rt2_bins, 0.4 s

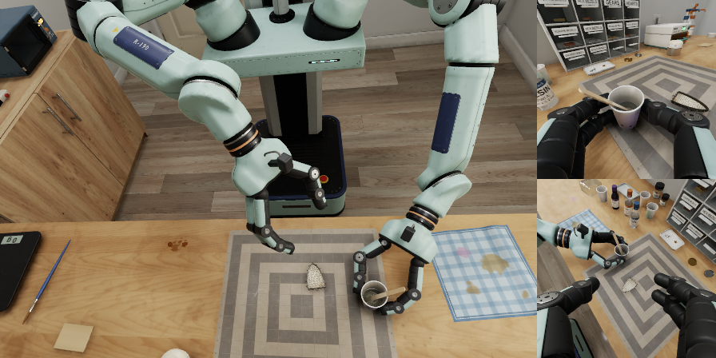R 771 58 213, 37 45 -81, 78 -63 0, 88, tips 0 -56 177, 15 54 178, -15 54 178. L 858 204 37, 73 -56 -39, -60 -80 0, 41, tips 0 33 176, 15 -31 178, -15 -29 178. Camera 1044 85 744, -57 -14 -81, -5 99 -14

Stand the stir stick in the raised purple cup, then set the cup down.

0 128 128 128 128 128 128 107 128 128 128 128 128 128 128 128 128 128 128 128 128 128 128 144 128 143 128 128 114 128 128 113 128
